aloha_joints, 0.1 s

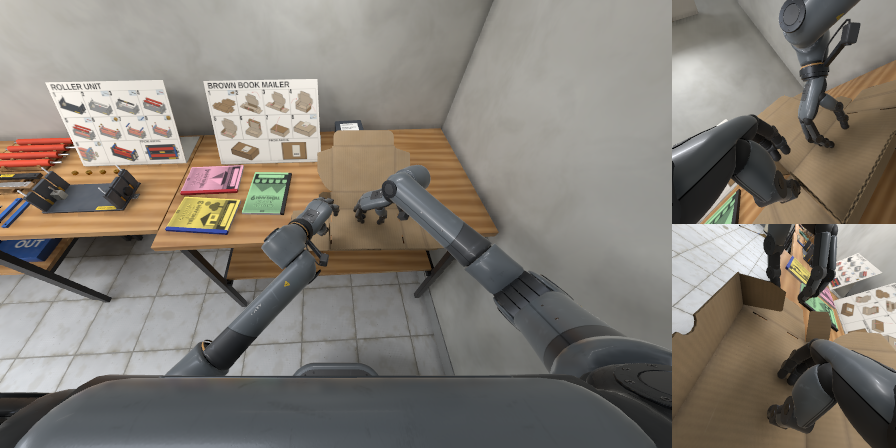R joints 31 31 -36 87 58 -66 -40, 593 -118 23, 5 -12 -99, 31 95 -10, 39, tips 17 19 123, 26 74 124, 6 75 124, -15 76 121. L joints -1 19 -39 111 -12 -37 29, 538 21 90, 43 -21 -88, -79 38 -47, 38, tips 17 -20 124, 26 -75 125, 6 -75 125, -15 -75 121. Torso joints 702. Base. Head 0 54. Camera 122 1 647, 59 0 -81, 0 -100 0
[-0.012, 0.325, -0.683, 1.934, -0.213, -0.641, 0.506, 0.40, 0.017, -0.020, 0.124, 0.026, -0.075, 0.125, 0.006, -0.075, 0.125, -0.015, -0.075, 0.121, 0.535, 0.543, -0.625, 1.512, 1.016, -1.154, -0.692, 0.41, 0.017, 0.019, 0.123, 0.026, 0.074, 0.124, 0.006, 0.075, 0.124, -0.015, 0.076, 0.121, 0.702, 0.000, 0.000, 0.000, -0.001, 0.944]

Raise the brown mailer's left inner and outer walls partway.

[-0.012, 0.398, -0.664, 2.047, -0.143, -0.709, 0.494, 0.41, 0.017, -0.019, 0.124, 0.027, -0.075, 0.125, 0.006, -0.075, 0.125, -0.016, -0.075, 0.121, 0.535, 0.540, -0.636, 1.495, 1.005, -1.154, -0.693, 0.41, 0.017, 0.019, 0.123, 0.026, 0.075, 0.125, 0.006, 0.075, 0.124, -0.016, 0.076, 0.121, 0.701, 0.000, 0.000, 0.000, -0.002, 0.944]
